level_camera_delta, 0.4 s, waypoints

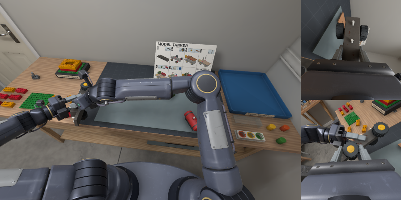R -317 457 345, -78 59 23, 44 24 87, 52. L -352 515 398, 66 27 70, 20 -96 18, 46. Base. Camera 1502, 0 79 61, 100 0 0

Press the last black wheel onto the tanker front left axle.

R498509497498494499490 L504487501493497494490 B500500500
